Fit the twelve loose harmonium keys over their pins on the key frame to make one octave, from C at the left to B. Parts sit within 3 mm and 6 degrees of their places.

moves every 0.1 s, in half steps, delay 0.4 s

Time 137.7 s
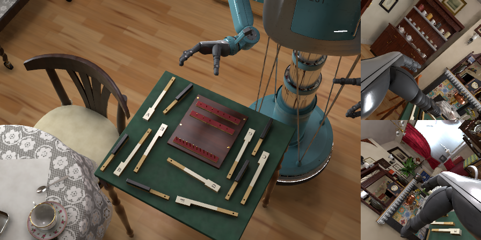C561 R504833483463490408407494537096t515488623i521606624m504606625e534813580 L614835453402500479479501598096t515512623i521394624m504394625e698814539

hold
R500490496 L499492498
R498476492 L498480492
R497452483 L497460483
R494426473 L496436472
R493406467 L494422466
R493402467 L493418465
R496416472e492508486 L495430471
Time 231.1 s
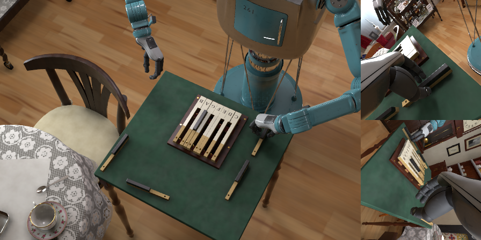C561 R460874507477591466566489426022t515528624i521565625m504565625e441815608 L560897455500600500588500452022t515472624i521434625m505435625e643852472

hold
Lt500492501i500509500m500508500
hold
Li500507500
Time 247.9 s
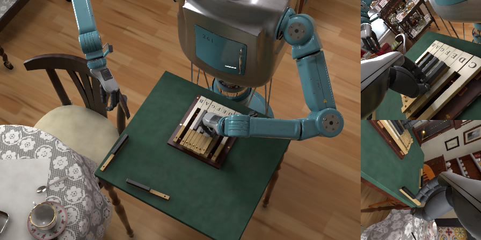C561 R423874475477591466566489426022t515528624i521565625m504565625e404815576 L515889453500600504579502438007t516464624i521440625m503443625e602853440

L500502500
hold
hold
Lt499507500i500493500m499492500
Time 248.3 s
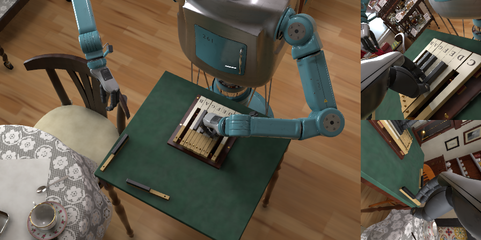C561 R423874475477591466566489426022t515528624i521565625m504565625e404815576 L516891453499600503579502438007t516464624i521441625m503443625e603854441

Lt499510500i500491500m500490499
Lt498513499i500491499m500490498
Lt499505500i500497500m500496500
Lt500497500i500502500m500501502
Lt501494501i500504501m501504502
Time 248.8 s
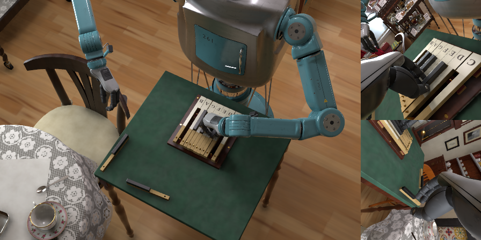C561 R423874475477591466566489426022t515528624i521565625m504565625e404815576 L516891453499600503579502438012t516466624i521438625m502440624e603854441

Lm501507502
Li500503500m501508501
Lm501508500
Li500501500m500502499
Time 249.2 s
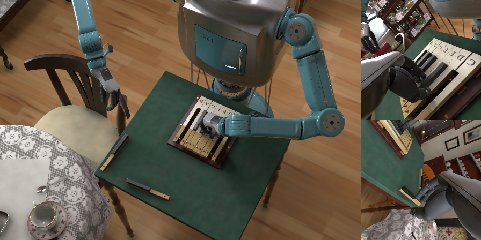C561 R423874475477591466566489426022t515528624i521565625m504565625e404815576 L516891453499600503579502438023t515472624i521433625m502435625e603854441

Lt500499500m500497499
Lm500491499
Lm500494500
Lt500498500m500498500
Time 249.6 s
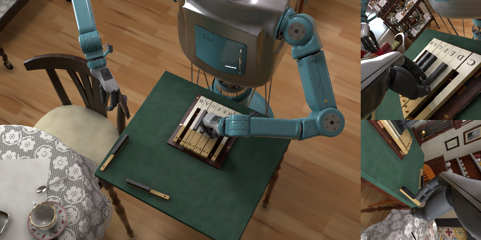C561 R423874475477591466566489426022t515528624i521565625m504565625e404815576 L516891453499600503579502438014t515469624i521437625m504443626e603854441

L500496500t500504500i500498500m500498501
L500488500
L496474498498498501500t500504500
L489462493498492501500
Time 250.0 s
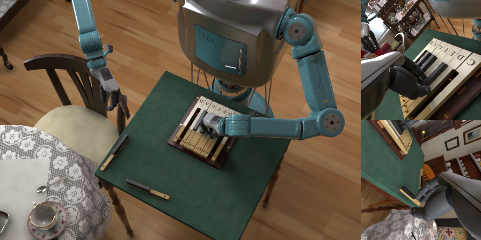C561 R423874475477591466566489426022t515528624i521565625m504565625e404815576 L516891453499600503579502438017t515468624i521437626m504436625e603854441

L468464481498478501500
L442478464498460501500
L421490446498444504500
L407496436498432504500
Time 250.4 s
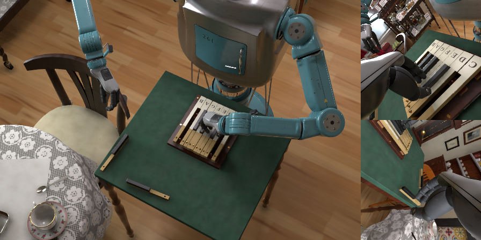C561 R423874475477591466566489426022t515528624i521565625m504565625e404815576 L515887453499600502579502439022t515472624i521435626m504435626e603853440

L401498428497422506500
L399500424498418508500
L402500422498416508500
L406500420498416508500
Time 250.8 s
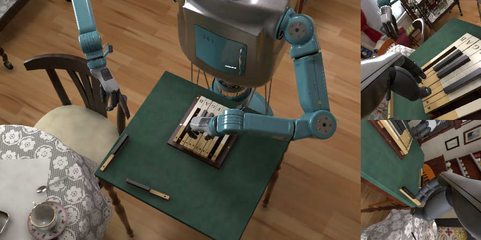C561 R423874475477591466566489426022t515528624i521565625m504565625e404815576 L502883445498600500594502467022t515472624i521435626m504435626e596853438

L407500419499414510500
L411502422500412512500
L417506428498414513500
L425512435500418512500
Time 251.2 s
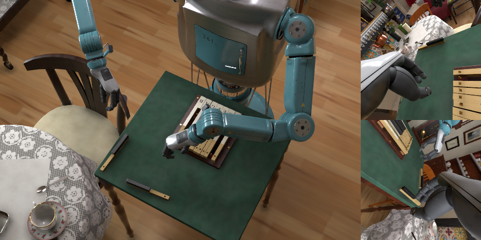C561 R423874475477591466566489426022t515528624i521565625m504565625e404815576 L481883429494600497597506524022t515472624i521435626m504435626e579856439

L441514449501434509500e409474530
L462512466499454505500e439468514
L480508481498474504500e468476505
L493504492e489488502
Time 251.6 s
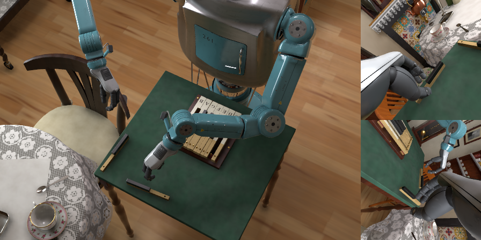C561 R423874475477591466566489426022t515528624i521565625m504565625e404815576 L463884413490599494564511576022t515472624i521435626m504435626e557856445

Le498498501
hold
hold
L498512497504500495500e491486496
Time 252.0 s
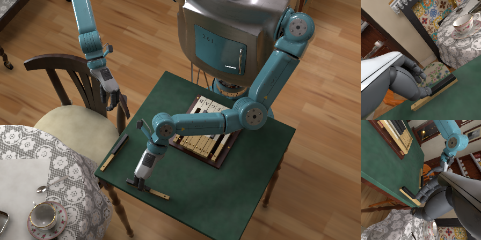C561 R423874475477591466566489426022t515528624i521565625m504565625e404815576 L456886407488599491539513591022t515472624i521435626m504435626e543851449

L497528495509498488500e479472496
L496542493512498484500e468466500
L496550493512500484500e464468509
L499540494508500491500e474478511
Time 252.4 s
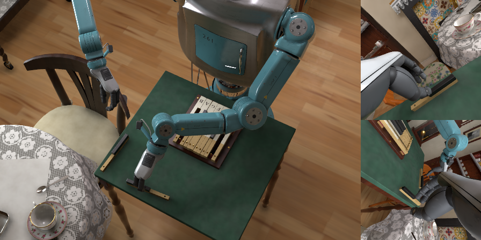C561 R423874475477591466566489426022t515528624i521565625m504565625e404815576 L456886407488599491539513591022t515472624i521435626m504435626e543850449

L499526498e487490505
L500514500502500499500
hold
hold
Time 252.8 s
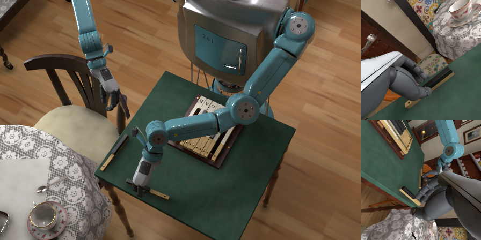C561 R423874475477591466566489426022t515528624i521565625m504565625e404815576 L455895406499600499540501592022t515472624i521435626m504435626e537844449

hold
Lt500491500i500508500m500508500
hold
Lt500493500
hold
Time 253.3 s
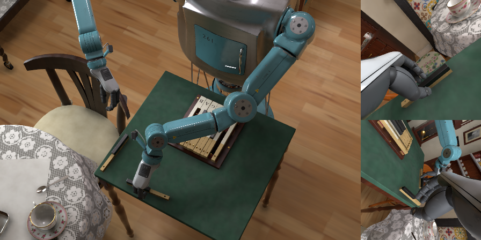C561 R423874475477591466566489426022t515528624i521565625m504565625e404815576 L455898406500600500539500592022t515472624i521435626m504435626e535843450

Lt500495499i500504499m501504498
Lt500492498i500505498m501506497
Lt500490497i500506498m501507497
Lt500488497i499507498m501507497
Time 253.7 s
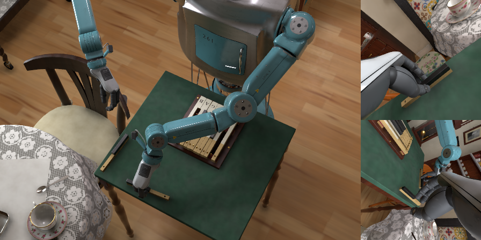C561 R423874475477591466566489426022t515528624i521565625m504565625e404815576 L455898406500600500539500592010t515466625i521441626m504441626e535843450

Lt500486496i499507498m500507497
Lt500484495
hold
hold
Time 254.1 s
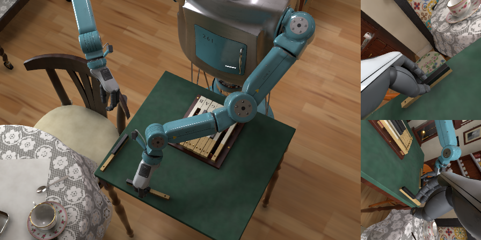C561 R423874475477591466566489426022t515528624i521565625m504565625e404815576 L455898406500600500539500592008t515466625i522443625m505443625e535843450

L500480500
L501456502e512478477
L507430505498508501500e530464455
L521420513500518500500e551468448
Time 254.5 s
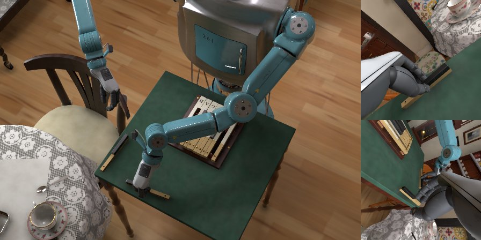C561 R423874475477591466566489426022t515528624i521565625m504565625e404815576 L455898406500600500539500592007t515465625i521443626m504443625e535843450

L545438530502538499500e581492444
L566466547501558497500e608516447
L586488561501572497500e627530457
L593496569502578499500e632524468
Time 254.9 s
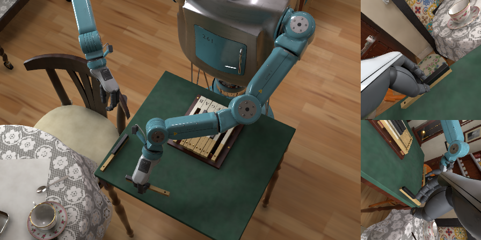C561 R423874475477591466566489426022t515528624i521565625m504565625e404815576 L456887406500600499543501590007t515465625i521443626m504443625e538839445

L597500571503580498500
L598500573502578496500
L598500570503576498500
L598500570503572498500
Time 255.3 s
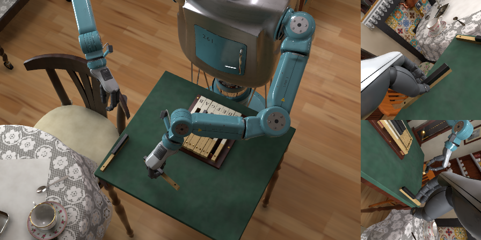C561 R423874475477591466566489426022t515528624i521565625m504565625e404815576 L471881416500600499576501565007t515465625i521443626m504443625e559841435

L599500568503570498500
L599500568503570498500
L599502563503566498500
L593504557502560499500
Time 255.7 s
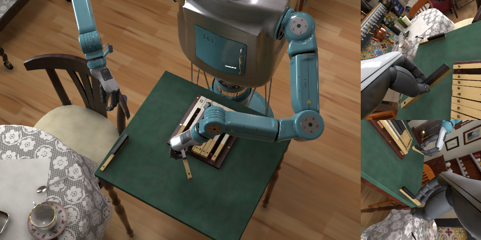C561 R423874475477591466566489426022t515528624i521565625m504565625e404815576 L491881431501600499599499516007t515465625i521443626m504443625e584842431

L574508545502548499500
L550514531502534499500
L528514516502518499500
L510510506502508499500
